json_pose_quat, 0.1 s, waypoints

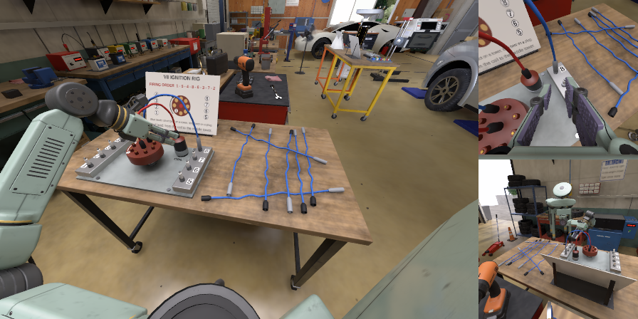R 764 -53 1038, 25 -65 -71, -94 -35 -1, 25. Base. Head -29 41. Camera 230 -40 1351, 66 -36 -66, -48 -88 0
{"arm": {"position": [0.764, -0.053, 1.038], "rotation": [0.212, 0.759, -0.530, 0.314], "gripper": 0.025}, "base": [0.000, 0.000, 0.000], "head": [-0.499, 0.722]}

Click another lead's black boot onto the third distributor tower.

{"arm": {"position": [0.730, -0.136, 1.026], "rotation": [0.168, 0.713, -0.653, 0.193]}, "head": [-0.486, 0.724]}
